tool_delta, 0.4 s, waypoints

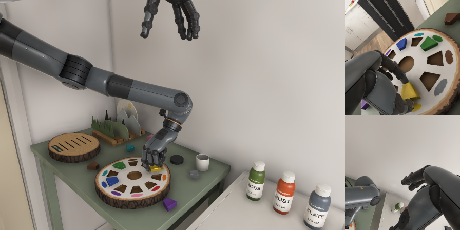R -14 -14 565, 0 100 0, 83 0 55, 96, tips 17 -13 122, 29 106 123, 6 107 125, -18 107 121. L -48 407 645, 0 100 2, 70 -1 72, 18, tips 16 -22 124, 25 -68 125, 6 -45 64, -13 -42 57. Camera 453, 1 33 95, 100 -3 0

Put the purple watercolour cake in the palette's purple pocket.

R499500500t500500500 L500500500500500500508t500505500i500494500m500502506r500501505
